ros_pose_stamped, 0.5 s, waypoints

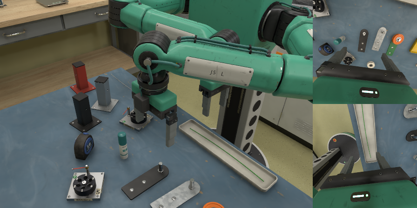R 386 211 133, 0 0 -100, 100 0 0, 68. L 639 225 194, 0 0 -100, 0 100 0, 110. Camera 963 635 648, -51 -63 -59, -77 63 -1
right_pose: {position: {x: 0.3855, y: 0.2107, z: 0.1327}, orientation: {x: -0.708, y: -0.706, z: 0.001, w: 0.002}}
right_gripper: {position: 0.0683}
left_pose: {position: {x: 0.6390, y: 0.2247, z: 0.1944}, orientation: {x: 0.000, y: -1.000, z: 0.000, w: 0.001}}
left_gripper: {position: 0.1100}

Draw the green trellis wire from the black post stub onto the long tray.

finished: true
